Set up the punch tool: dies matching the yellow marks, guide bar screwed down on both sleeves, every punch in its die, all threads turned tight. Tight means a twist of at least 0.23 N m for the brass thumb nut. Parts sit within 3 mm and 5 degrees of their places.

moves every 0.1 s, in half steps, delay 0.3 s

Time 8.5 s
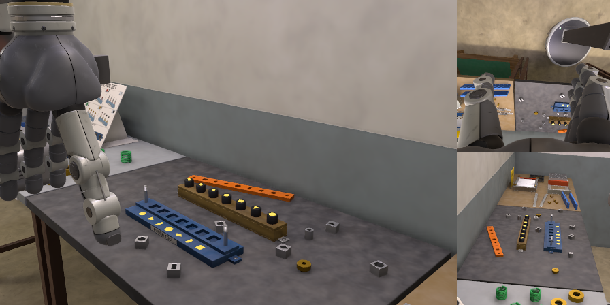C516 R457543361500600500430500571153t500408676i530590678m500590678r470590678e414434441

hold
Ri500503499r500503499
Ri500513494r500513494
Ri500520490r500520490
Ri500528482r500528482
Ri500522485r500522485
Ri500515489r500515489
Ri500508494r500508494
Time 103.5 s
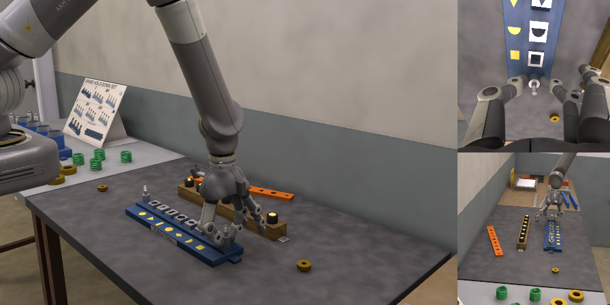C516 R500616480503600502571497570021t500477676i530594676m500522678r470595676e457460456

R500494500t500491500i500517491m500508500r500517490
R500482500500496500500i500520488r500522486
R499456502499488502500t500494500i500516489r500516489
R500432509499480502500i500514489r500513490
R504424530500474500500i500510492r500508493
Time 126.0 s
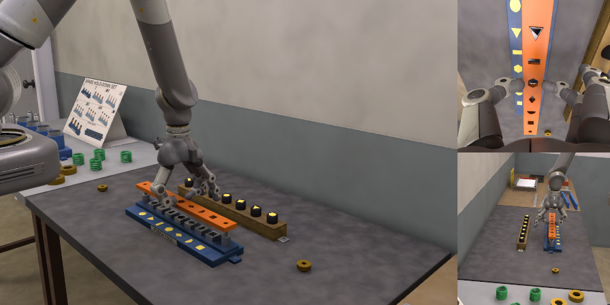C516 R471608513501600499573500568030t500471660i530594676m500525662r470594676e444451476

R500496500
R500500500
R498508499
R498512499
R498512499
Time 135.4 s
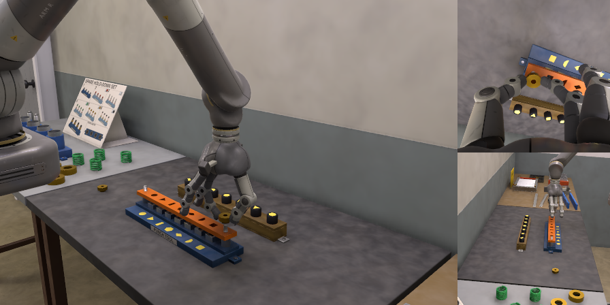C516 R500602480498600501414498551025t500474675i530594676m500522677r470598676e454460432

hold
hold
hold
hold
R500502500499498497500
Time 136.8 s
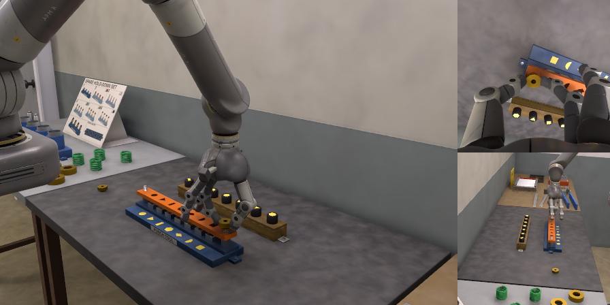C516 R500606480499600500414499551025t500474675i530594676m500522677r470598676e456462433

hold
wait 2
R500504500500504500500
R500504500500522500500
R500504500500544500500
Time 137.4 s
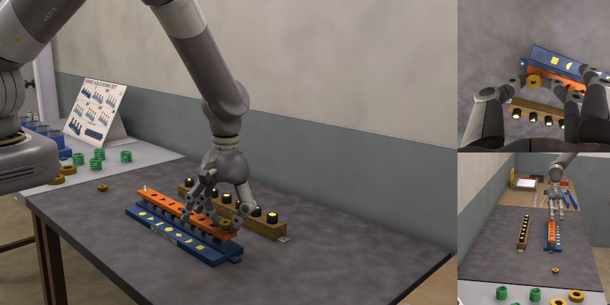C516 R500606480499600500414499551025t500474675i530594676m500522677r470598676e456462433

R500504500500572500500
R500504500500594500500
R500504500500602500500e498490530
R500504500499604502500
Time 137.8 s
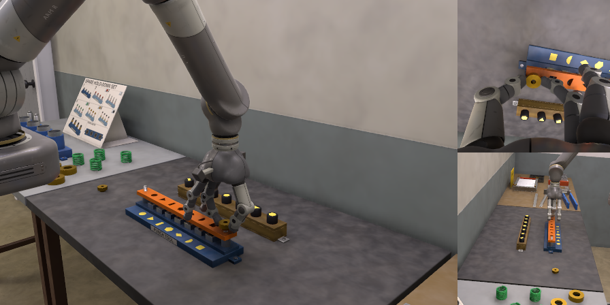C516 R500606480500600501442499582025t500475675i530594676m500522677r470598676e455461436

R500504500499602502500
R500504500500604500500
R498504499500604500500
R498504499500604500500
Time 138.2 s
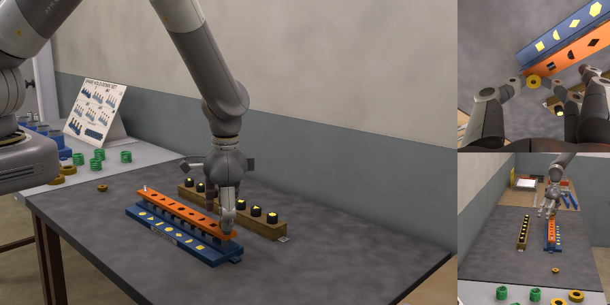C516 R500606480500600501507500600025t500475675i530594676m500522677r470598676e454458443

R500504500500604500500e495494535
R498504499500602500500
R498504499500602500500
R498504499499604502500
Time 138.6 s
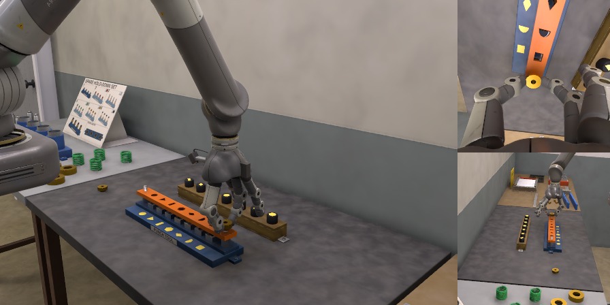C516 R500606480500600501576499565025t500475675i530594676m500522677r470598676e452455451

R498504499499604502500
R498504499500604500500
R497504501500604500500
R497504501500604500500e495500535
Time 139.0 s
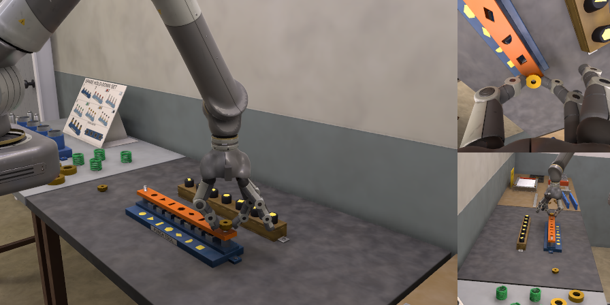C516 R500606480500600500600500493025t500475675i530594676m500522677r470597676e451454460

R499504502500602500500
R499502502500602500500
R499502502500604500500
R499504502500604500500
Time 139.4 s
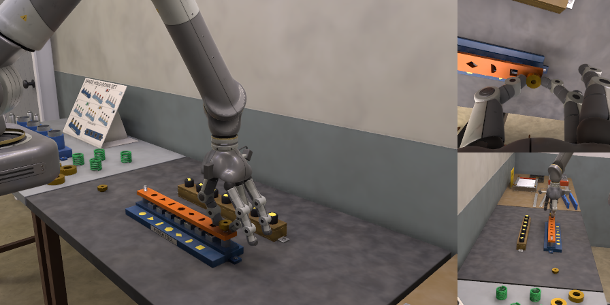C516 R500606480501600500558500418025t500475675i530594676m500522677r470597676e449453468

R499504502500602500500
R499502502500602500500
R499502502500604500500e492508538
R500504500500604500500
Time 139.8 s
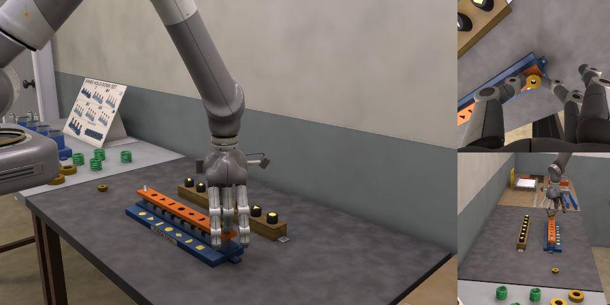C516 R500606480500600500493500400025t500475675i530594676m500522677r470597676e447454477

R500502500500604500500
R499502502500604500500
R499504502500604500500
R500504500500598500500t500505499m500491497e493516541
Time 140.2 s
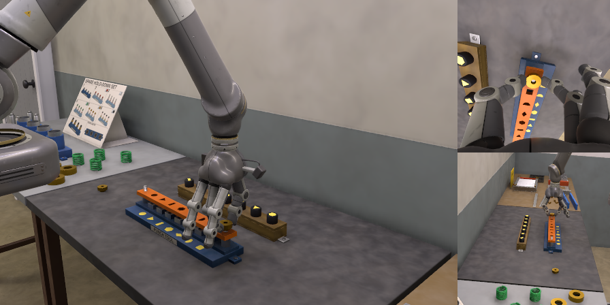C516 R500606480500600500424500435025t500475675i530594676m500522677r470597676e445456486

R500502500500582500500t500502499m500497499
R500502500500560500500t500499500m500501500
R500502500500532500500t500498500m500502500
Rt500497500m500503500
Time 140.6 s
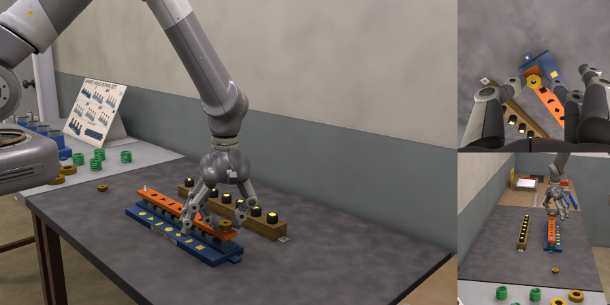C516 R500607480500600500400500501025t500474675i530594676m500523677r470597676e443458495

R500502500t500497500m500503500
hold
R499500502500498500500t500498500i500513494m500502500r500511494
R499500502500484500500t500498500i500517491m500502500r500516490
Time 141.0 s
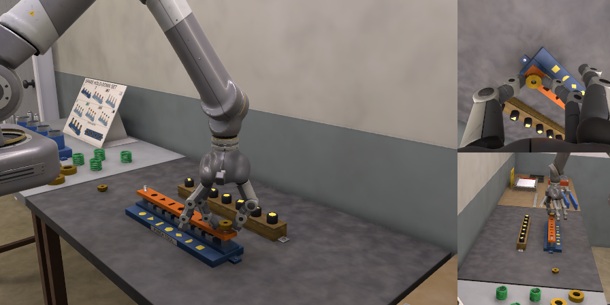C516 R500607480500600500401500515031t500472675i530594676m500526677r470597676e442459497

R502500501500466500500i500517490m500502501r500516490
R503500499500436500500i500516489r500514490
R500500500500406500500i500514489r500513490e511484455
R498500499500394500500i500511491r500510492
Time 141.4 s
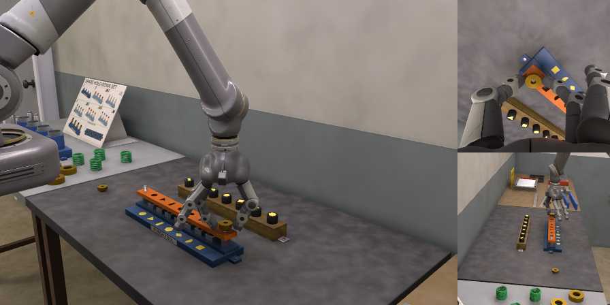C516 R500607480500600500400500502035t500470675i530609669m500528677r470611668e443459496

R498498499500394500500
R500498500500394500500i500504497
R500500500500394500500r500501499
R500500500500394500500r500501499e513494451
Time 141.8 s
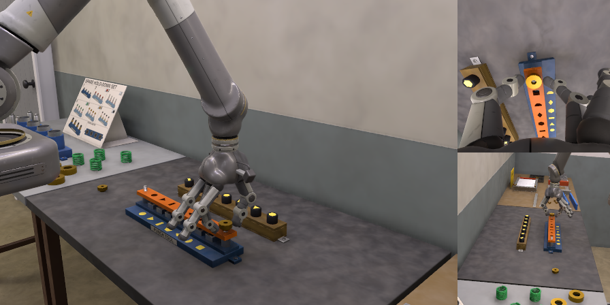C516 R500607480500600499427500432037t500469675i530623658m500529678r470623658e445456486

R500500500500394500500
R500500500500394500500
R500500500499394502500
R500500500501396503500
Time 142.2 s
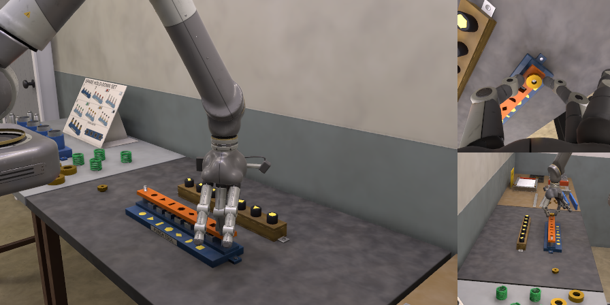C516 R500607480501600499501499400037t500469675i530625657m500529678r470624657e447454476

R500500500502396501500
R500500500500394500500
R500500500500394500500
R500500500500394500500e510504452
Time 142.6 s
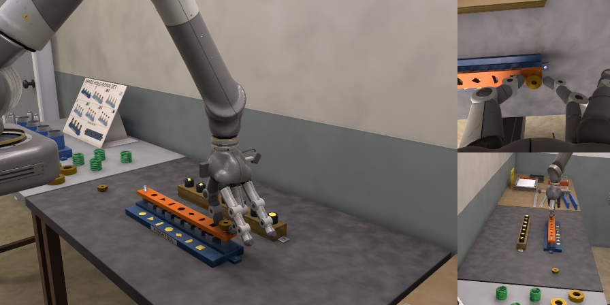C516 R500607480500600500574500432037t500469675i530625657m500529678r470625657e449454467

R499500497500394500500
R499500497502394501500
R499500502501394503500
R502500501500394500500
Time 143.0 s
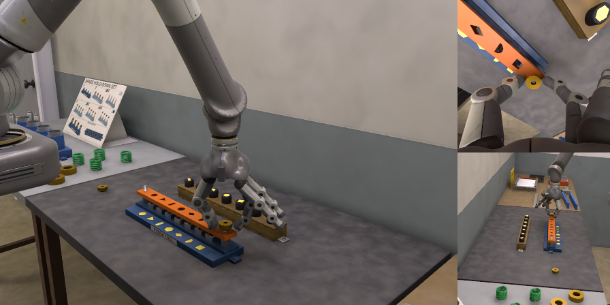C516 R500607480501600500600499509037t500469675i530625657m500529678r470625657e451454458

R500500500500394500500
R498500499500394500500
R500500500500394500500
R500500500500394500500
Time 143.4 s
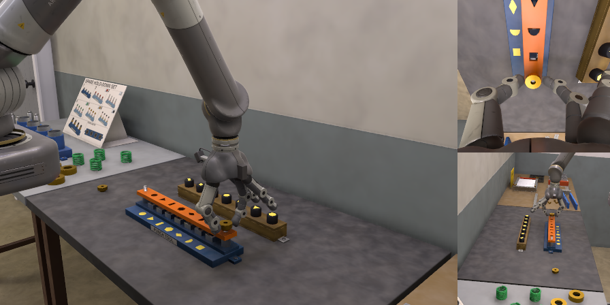C516 R500607480500600501561500579037t500469675i530625657m500529678r470625657e453456449

R500500500500394500500t500503500m500496500e508516458
R500500500500394500500t500509500m500495500
R501500498500398500500m500495500
R500500500500418500500t500504501m500495500
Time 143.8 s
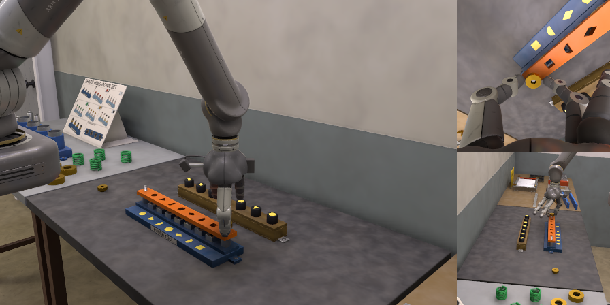C516 R500607480500600500483500599036t500469675i530625657m500528678r470625657e455459441

R499500502500444500500t500498500m500499500
R499500502500490500500t500502499i500498501m500495498r500499501
R499502502500536500500t500506498i500495504m500490497r500494505
R499502502500574500500t500510497i500493506m500487495r500493506
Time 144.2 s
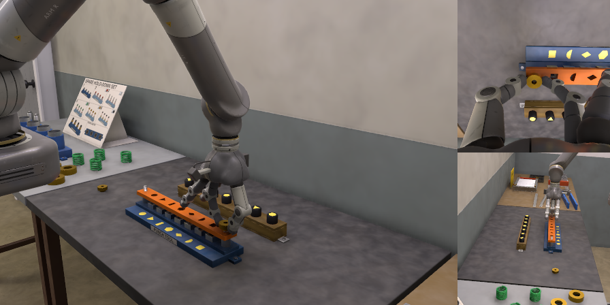C516 R500607480500600500428500569028t500474676i530625657m500524679r470625657e456462435

R500500500500596500500i500492506m500488496r500493506e496490524
R500500500500602500500i500492506m500488496r500492506
R500500500500604500500t500509497i500492506r500492506
R500498500500604500500i500492505r500492506
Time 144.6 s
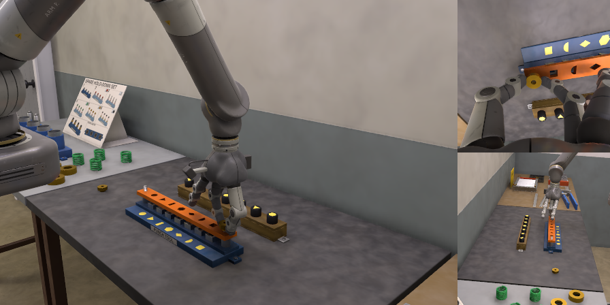C516 R500607480500600500469500595024t500475676i530619662m500522678r470619662e455460439

R499498502500602500500i500492505r500492505
R500500500500602500500i500492505r500492505
R500500500500604500500i500492505
R499498502500604500500i500492505r500493504
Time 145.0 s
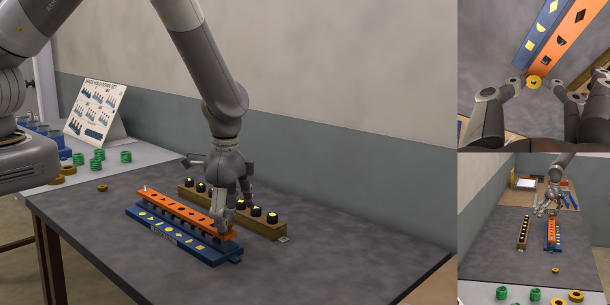C516 R500607480500600500546500589024t500475676i530609669m500522678r470610669e454457447

R499498502500602500500i500491504
R500498500500602500500e492494532
R500498500500602500500
R500498500500602500500i500498501r500498501
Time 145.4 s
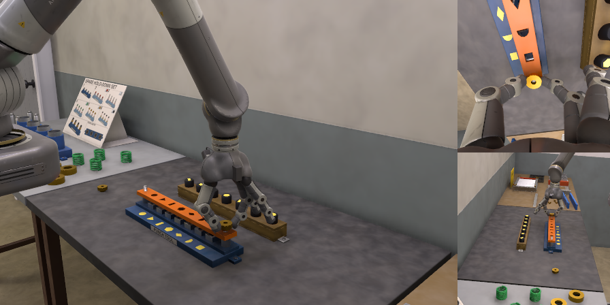C516 R500607480500600500596500528024t500475676i530599674m500523678r470601674e452455456

R499498502500602500500
R499498502498602499500
R500498500498602499500
R500498500500602500500
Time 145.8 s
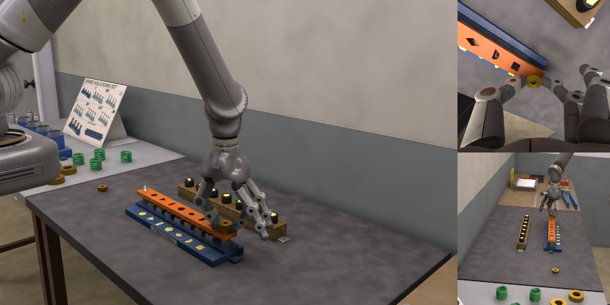C516 R500607480500600500588500452024t500475676i530595676m500523678r470599675e450454464

R500498500500602500500e492500532
R500498500500604500500
R499498502500604500500
R499498502498602499500
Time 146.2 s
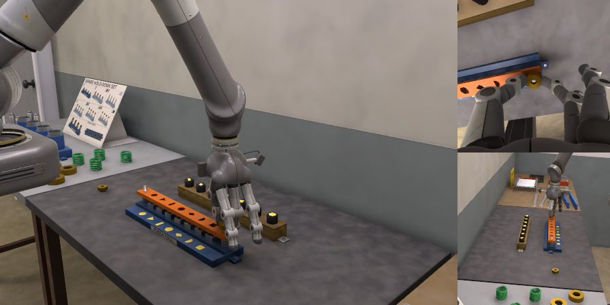C516 R500607480500600500517500401024t500475676i530595676m500523678r470599675e448454473

R500498500498602499500
R500498500500602500500
R500498500500602500500e490508537
R500498500498602499500
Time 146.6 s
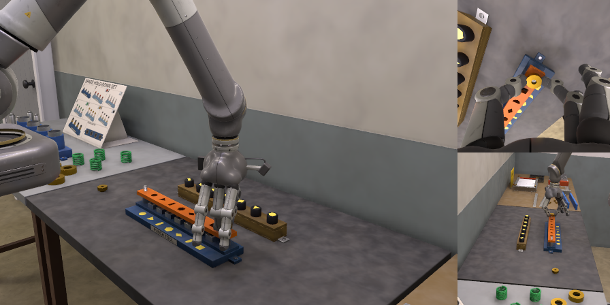C516 R500607480500600500450499414024t500475675i530595676m500523678r470599675e446455482

R500498500498602499500
R500498500500602500500
R500498500500600500500e489512539
R500498500500584500500
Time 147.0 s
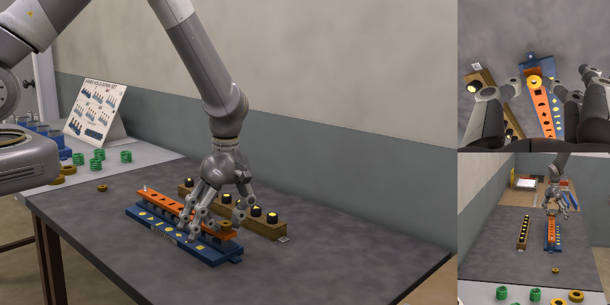C516 R500607480500600499403499475024t500475675i530595676m500523678r470599675e444458492

R499498502500566500500
R497498501500560500500e485522548
R498500499500556500500t500504498m500494498r500499500e476546583
R498500499497552501500t500501500m500500501r500499500e468572611
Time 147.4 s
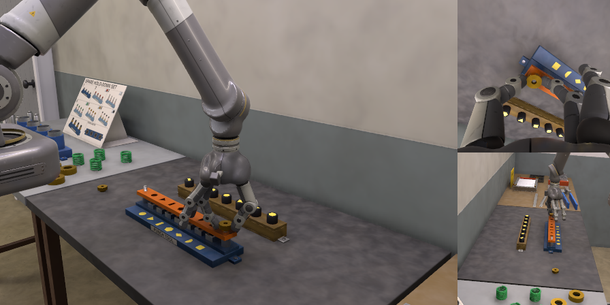C516 R500607480499600500408499539024t500475676i530594676m500523678r470599675e442461500

R499498502498538499500t500498500m500502500r500501500e469572595
R499498502501518498500t500498500m500503500r500501500
Rt500497499m500504499
Rt500497500m500504500
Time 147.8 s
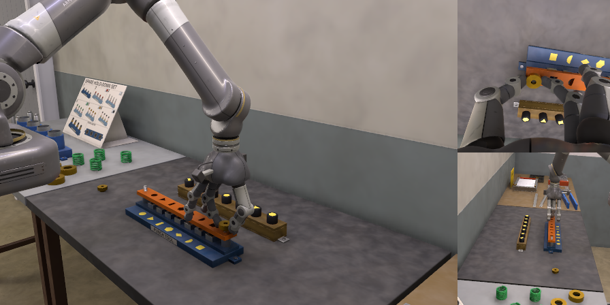C516 R500607480499600500430500571027t500474676i530594676m500524679r470598675e436474519

R501500498t500497500
R500500500i500514493m500502500r500511493
R501500498500492500500i500517491r500515491e498508510
R499500497500478500500i500517490r500515490e496514514
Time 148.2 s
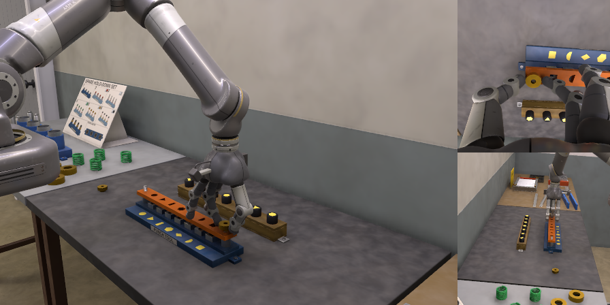C516 R500607480500600501431499573034t500471676i530594676m500528678r470599675e436474520

R501500498498454499500t500499500i500516489r500514490
R500500500500424500500i500514489r500510492
R500498500500402500500i500511491r500509492
R501498498500394500500
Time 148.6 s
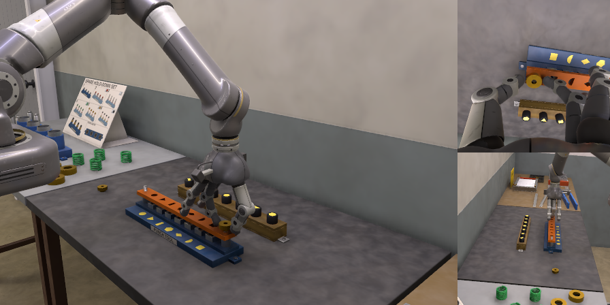C516 R500607480500600500419500558036t500469676i530613666m500529678r470615665e436475521

R500500500500394500500r500504497
R500500500500394500500
R500500500500394500500
R500500500500396500500i500501500
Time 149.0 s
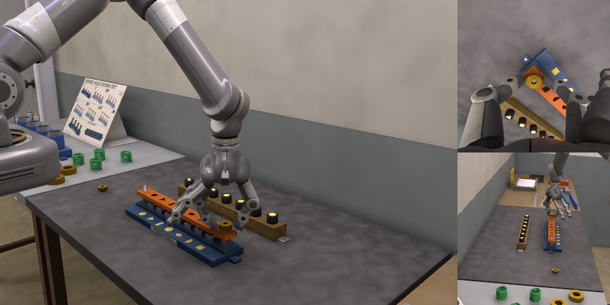C516 R500607480500600500401500484037t500469676i530624657m500529678r470624658e439467511

R500498500500396500500
R498498499500394500500
R498500499500394500500
R500500500500394500500
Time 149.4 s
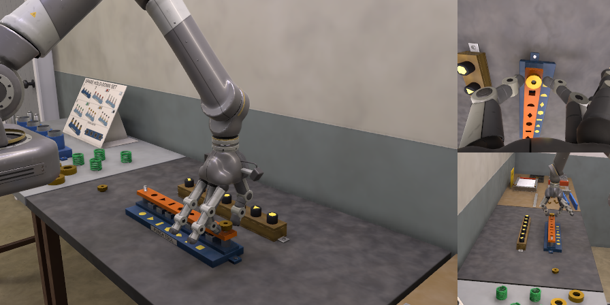C516 R500607480500600499444500417037t500469676i530625656m500529678r470625657e441461501

R500500500500396500500
R500500500500396500500
R500498500500394500500
R500498500499394502500
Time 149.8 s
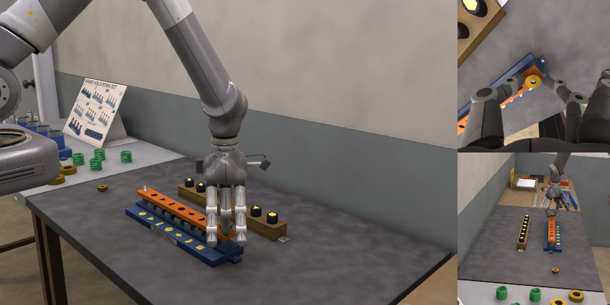C516 R500607480501600499523499403037t500469676i530625657m500529678r470625657e444457490

R500500500499396502500
R500500500502396501500
R498500499502396501500
R498500499500396500500
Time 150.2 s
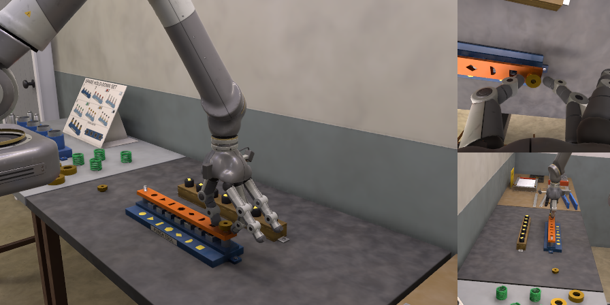C516 R500607480501600499591499460037t500469676i530625657m500529678r470625657e446455481

R500500500500396500500
R500500500500396500500
R501500498500394500500
R500500500500394500500
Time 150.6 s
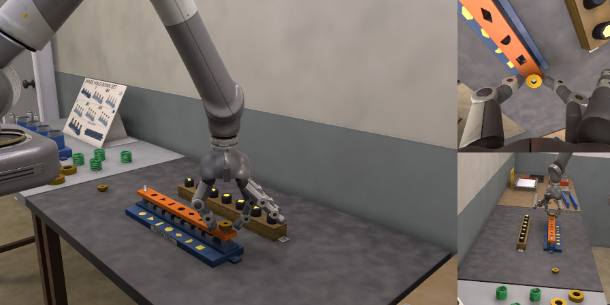C516 R500607480501600500596499529037t500469676i530625657m500529678r470625657e448454471

R500500500499396502500
R500500500499396502500
R500500500502394501500t500505500m500495500
R500500500502394501500
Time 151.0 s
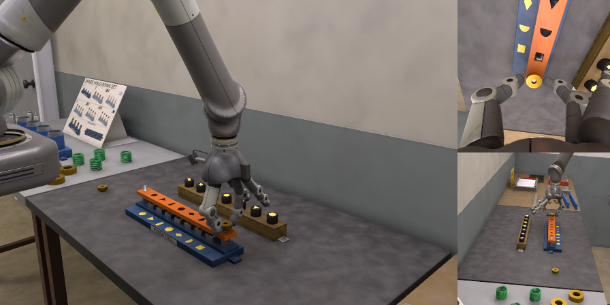C516 R500607480500600500535500594037t500469676i530625657m500529678r470625657e450454462

R500500500500406500500
R500500500500428500500t500505500m500495500
R500500500500464500500t500501500m500501500
R498500499500510500500t500503499i500499501m500495498r500499501
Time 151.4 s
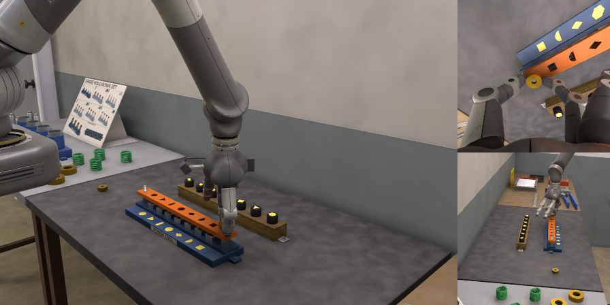C516 R500607480500600500467500594030t500473676i530625657m500525678r470625657e452455454

R498500499500552500500t500505498i500496504m500490497r500495504
R500500500500584500500t500508497i500492507m500485495r500493506
R502500501500600500500i500491507m500487496r500493506
R500498500500604500500i500492507m500487496r500492506
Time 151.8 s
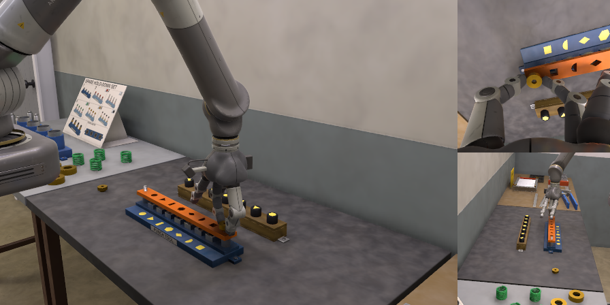C516 R500607480500600500469499595027t500474676i530624658m500524678r470624658e452455454

R500498500500604500500t500507498i500492506r500492506
R501498498500604500500i500492505r500492506
R501498498500604500500i500492505r500492505
R500498500500604500500i500493504r500492505
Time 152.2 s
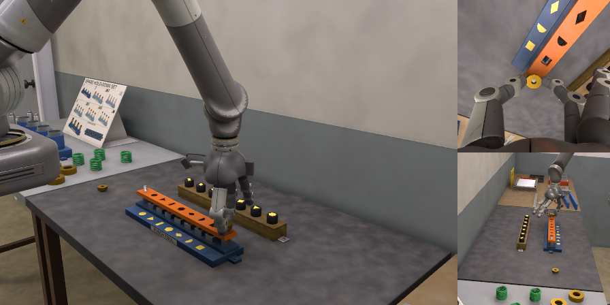C516 R500607480500600501554499584025t500475675i530613667m500523677r470613666e451454462

R501498498500604500500i500492504
R501498498500604500500t500508498i500492504m500488496r500493504
R500498500498602499500
R500498500498604499500i500493503
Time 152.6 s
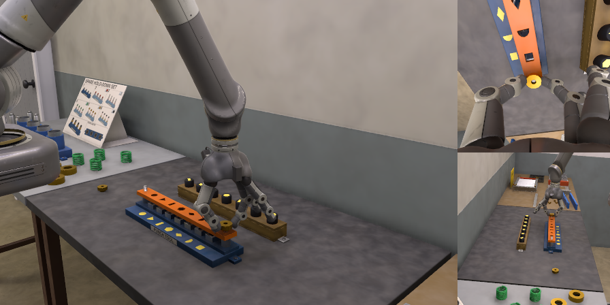C516 R500607480500600501596499528025t500475675i530605672m500523677r470605671e449454470

R499498497500604500500r500497501
R499498497500602500500
R500498500500602500500r500497501
R500498500500604500500r500496501e492508538
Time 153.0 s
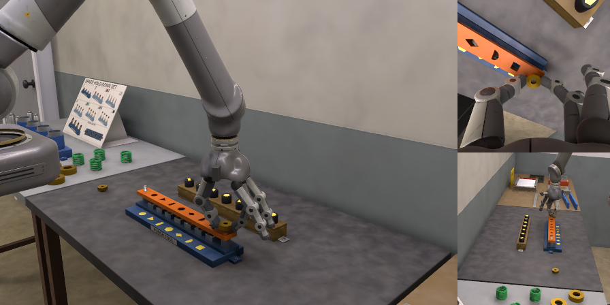C516 R500607480501600500582500442025t500475676i530596676m500522677r470599675e446455480

R498498499500604500500
R498498499500604500500
R500498500500604500500
R500498500498604499500
